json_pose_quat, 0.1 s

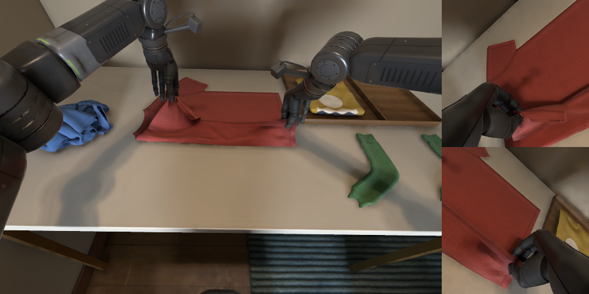R 611 -177 834, -25 0 -97, 97 0 -25, 0, tips 16 43 122, 21 57 125, 4 54 124, -12 52 122, -27 53 110. L 672 165 875, -46 0 -89, -89 0 46, 0, tips 18 -45 122, 23 -57 126, 4 -51 123, -12 -49 122, -27 -51 109. Base. Head 0 36. Camera 204 28 1206, 65 -2 -76, 0 -100 2
{"right": {"position": [0.611, -0.177, 0.834], "rotation": [0.090, -0.701, -0.702, 0.087], "gripper": 0.000, "thumb": [0.016, 0.043, 0.122], "index": [0.021, 0.057, 0.125], "middle": [0.004, 0.054, 0.124], "ring": [-0.012, 0.052, 0.122], "little": [-0.027, 0.053, 0.110]}, "left": {"position": [0.672, 0.165, 0.875], "rotation": [0.170, 0.686, -0.687, -0.169], "gripper": 0.000, "thumb": [0.018, -0.045, 0.122], "index": [0.023, -0.057, 0.126], "middle": [0.004, -0.051, 0.123], "ring": [-0.012, -0.049, 0.122], "little": [-0.027, -0.051, 0.109]}, "base": [0.000, 0.000, 0.000], "head": [-0.002, 0.621]}

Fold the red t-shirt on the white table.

{"right": {"position": [0.617, -0.178, 0.830], "rotation": [0.093, -0.700, -0.702, 0.091], "thumb": [0.017, 0.053, 0.118], "index": [0.020, 0.049, 0.123], "middle": [0.004, 0.052, 0.124], "ring": [-0.012, 0.053, 0.122]}, "left": {"position": [0.685, 0.165, 0.864], "rotation": [0.176, 0.684, -0.686, -0.174], "thumb": [0.021, -0.077, 0.102], "index": [0.019, -0.033, 0.115], "middle": [0.005, -0.044, 0.120], "ring": [-0.012, -0.050, 0.122], "little": [-0.027, -0.052, 0.109]}}
